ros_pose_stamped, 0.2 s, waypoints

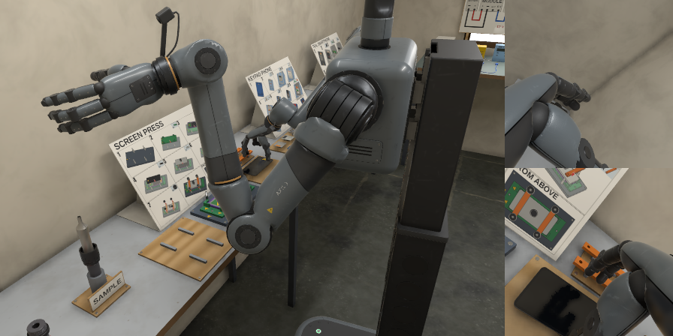R 465 -326 862, 0 0 -100, 99 -15 0, 81, tips 17 -2 124, 28 95 125, 6 96 125, -13 40 67. L 484 432 1347, 98 6 -17, 9 -98 16, 96, tips 17 13 122, 29 -106 123, 6 -107 125, -18 -107 121. Base. Camera -34 920 1545, 34 -81 -48, -93 -37 -3
right_pose: {position: {x: 0.4650, y: -0.3263, z: 0.8623}, orientation: {x: -0.759, y: -0.651, z: 0.000, w: 0.001}}
right_gripper: {position: 0.0808}
right_thumb: {thumb_x: 0.0169, thumb_y: -0.0020, thumb_z: 0.1236}
right_index: {index_x: 0.0280, index_y: 0.0950, index_z: 0.1252}
right_middle: {middle_x: 0.0056, middle_y: 0.0956, middle_z: 0.1247}
right_ring: {ring_x: -0.0131, ring_y: 0.0403, ring_z: 0.0666}
left_pose: {position: {x: 0.4836, y: 0.4317, z: 1.3468}, orientation: {x: 0.759, y: 0.086, z: 0.645, w: 0.033}}
left_gripper: {position: 0.0960}
left_thumb: {thumb_x: 0.0169, thumb_y: 0.0126, thumb_z: 0.1220}
left_index: {index_x: 0.0291, index_y: -0.1060, index_z: 0.1235}
left_middle: {middle_x: 0.0056, middle_y: -0.1069, middle_z: 0.1246}
left_ring: {ring_x: -0.0180, ring_y: -0.1070, ring_z: 0.1210}
base: {forward: 0.0000, left: 0.0000, turn_left: 0.000}

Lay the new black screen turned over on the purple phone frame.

right_pose: {position: {x: 0.4650, y: -0.3270, z: 0.8277}, orientation: {x: -0.760, y: -0.650, z: -0.001, w: 0.001}}
right_gripper: {position: 0.0802}
right_thumb: {thumb_x: 0.0161, thumb_y: -0.0020, thumb_z: 0.1236}
right_index: {index_x: 0.0275, index_y: 0.0939, index_z: 0.1251}
right_middle: {middle_x: 0.0056, middle_y: 0.0957, middle_z: 0.1247}
right_ring: {ring_x: -0.0133, ring_y: 0.0402, ring_z: 0.0659}
left_pose: {position: {x: 0.4835, y: 0.4315, z: 1.3469}, orientation: {x: 0.759, y: 0.086, z: 0.645, w: 0.033}}
